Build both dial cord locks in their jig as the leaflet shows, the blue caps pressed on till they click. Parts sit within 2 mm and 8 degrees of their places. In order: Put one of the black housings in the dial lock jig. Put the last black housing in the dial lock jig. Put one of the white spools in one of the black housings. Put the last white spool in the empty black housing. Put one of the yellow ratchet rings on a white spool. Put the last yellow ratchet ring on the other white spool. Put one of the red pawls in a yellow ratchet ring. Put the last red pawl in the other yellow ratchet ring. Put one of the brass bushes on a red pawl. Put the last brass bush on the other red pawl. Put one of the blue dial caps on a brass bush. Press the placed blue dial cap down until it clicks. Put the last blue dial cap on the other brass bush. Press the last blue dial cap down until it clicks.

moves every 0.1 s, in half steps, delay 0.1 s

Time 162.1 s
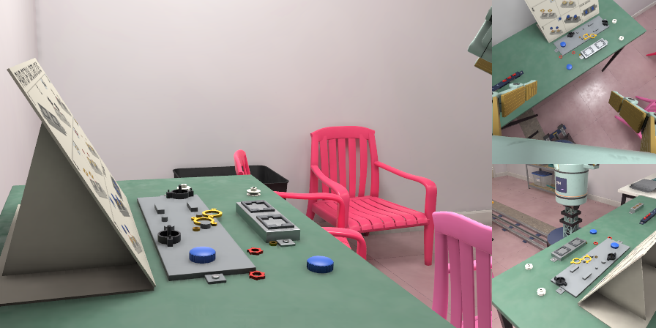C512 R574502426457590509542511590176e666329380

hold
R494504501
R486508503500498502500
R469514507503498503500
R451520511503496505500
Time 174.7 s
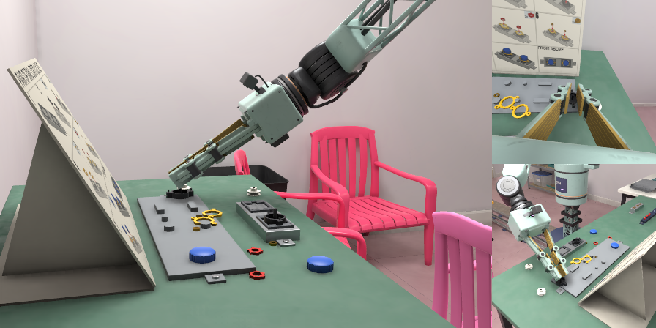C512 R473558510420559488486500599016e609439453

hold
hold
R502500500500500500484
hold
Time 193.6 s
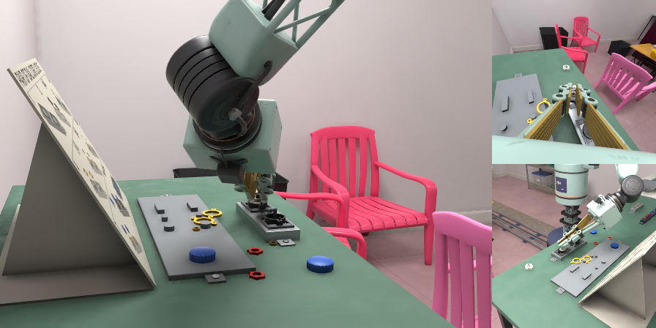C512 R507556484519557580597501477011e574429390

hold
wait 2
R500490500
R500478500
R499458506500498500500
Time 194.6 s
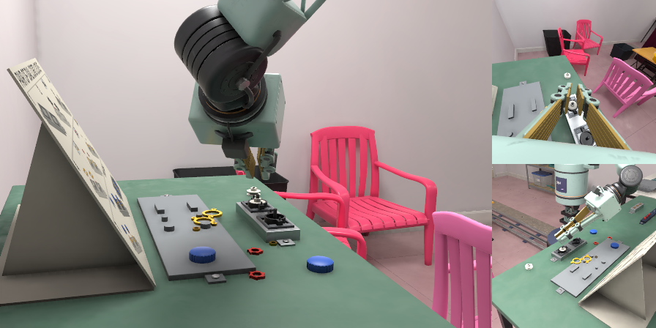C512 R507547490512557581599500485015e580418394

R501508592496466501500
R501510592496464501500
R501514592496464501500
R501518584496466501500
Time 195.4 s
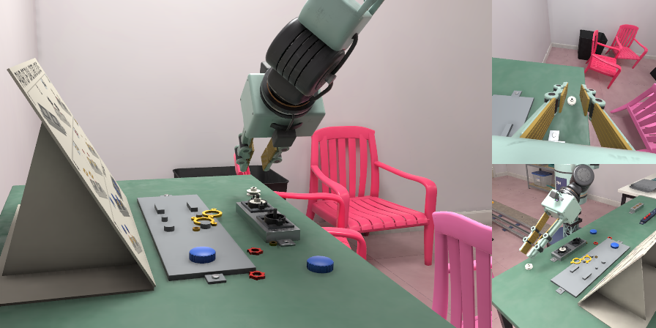C512 R507553522481561577597500524034e592415418

R500518502
R500508500
R500504500
hold
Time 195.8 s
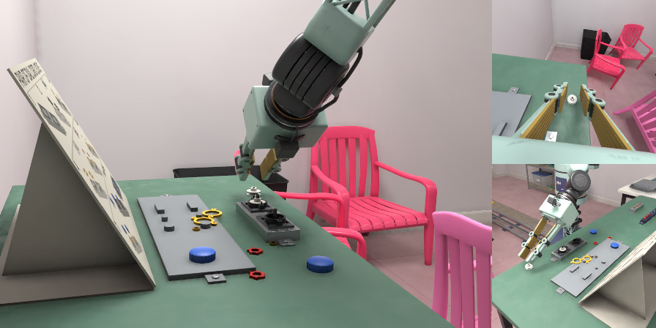C512 R507557523479560577597500526034e592417419

hold
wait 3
R500502500498498500485
R500504500
R500506500
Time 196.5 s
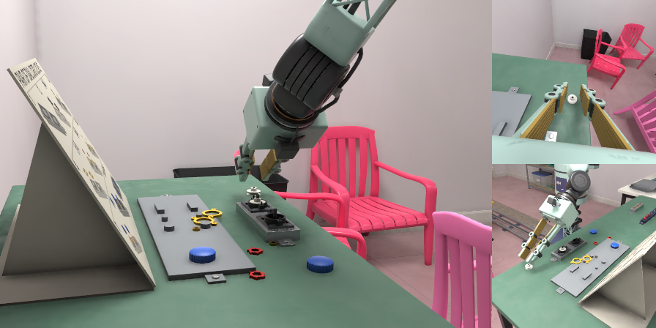C512 R507557523479561577596500527034e592416419

R500510500
R500514500
R500516500
R500516500
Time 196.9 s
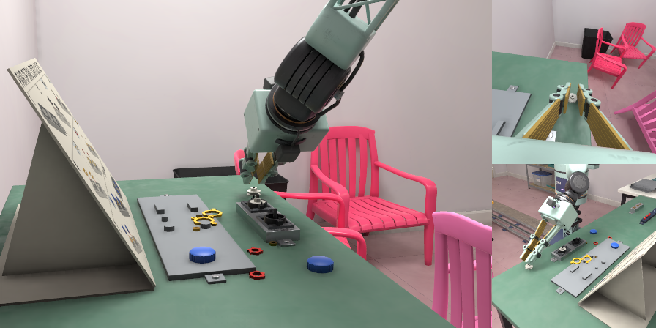C512 R507560523479561576596500527019e591418419

R500512500
hold
hold
R500500500500500500481
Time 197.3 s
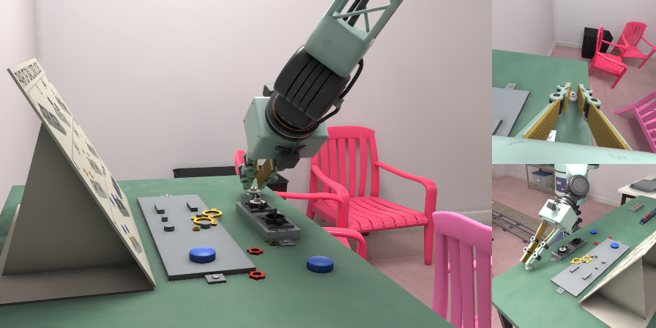C512 R507561523479561576596500527019e591420420

hold
hold
hold
hold
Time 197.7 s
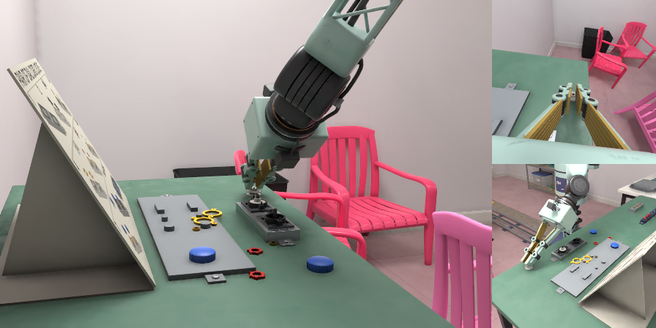C512 R507561523479561576596500527010e591420420

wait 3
R500490500
R500478498
R501458494
R501442485500504500500
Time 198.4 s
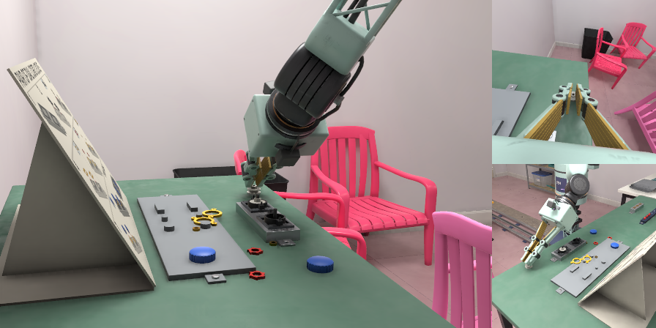C512 R507559522478561576596501527010e592416419

R504438464498510499500
R507448443500516498500
R509466424500520498500
R508480412501524498500
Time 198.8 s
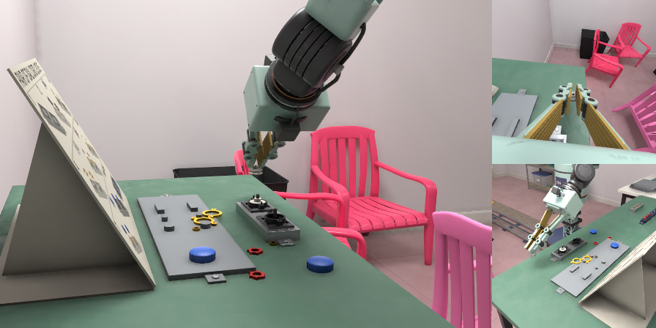C512 R508547514483561577598502521010e592406410

R510488403501528498500
R511492397501528498500
R512492394499528496500
R510490395499528496500
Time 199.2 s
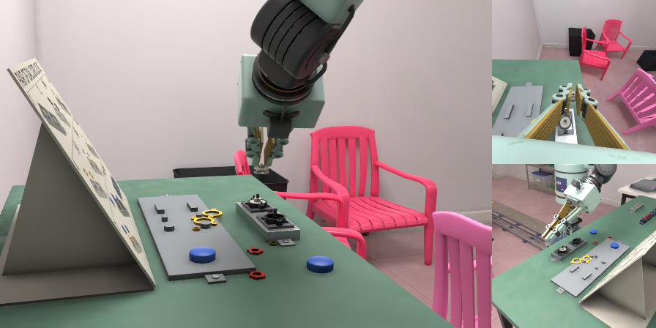C512 R510544494496561579600502504010e586405395

R510490395499530496500
R511492397500528498500
R509506409500526498500
R509518424500522498500
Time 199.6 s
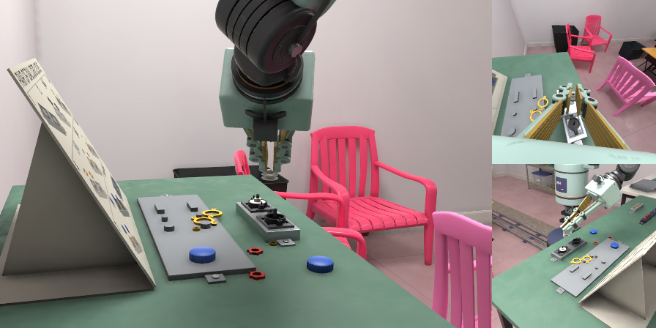C512 R513542472510561579599502486010e581405382

R505532452499516496500
R504536474
R501530494
R501518498
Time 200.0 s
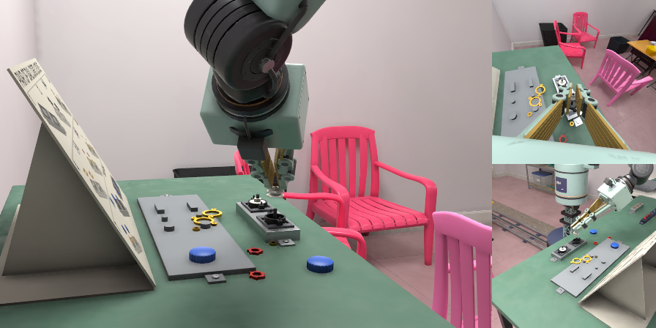C512 R514548464519561577597500477010e577412378

R500508500
R500504500
hold
hold
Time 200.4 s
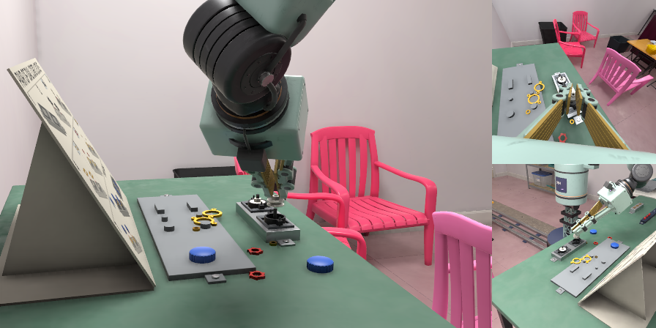C512 R514550463518561577597500477010e577412379

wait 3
R500502498500500502500
R500506498500502502500
R500508498
R500510500
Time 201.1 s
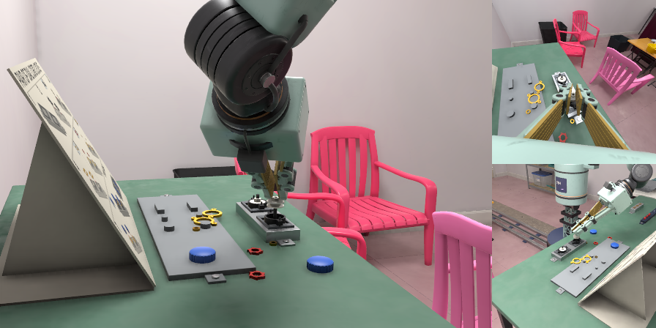C512 R514550463518561577597501476010e577413378

R500516500
R500522500
R500524500
R500518500
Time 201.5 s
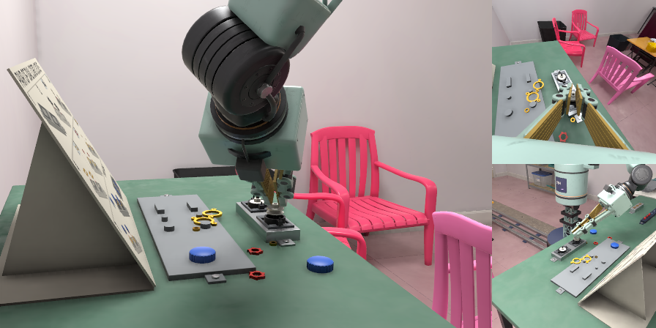C512 R514554463519561577597501476010e576416379

R498512500
R500508500
R500504500
hold
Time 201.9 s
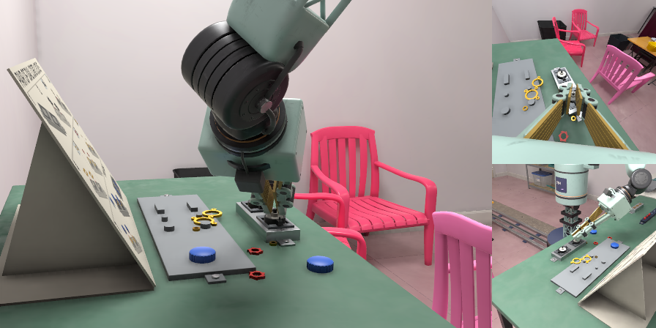C512 R514556463518561577597501476010e575418379

hold
R500500502500500500510
R500500502500500500505
hold
hold
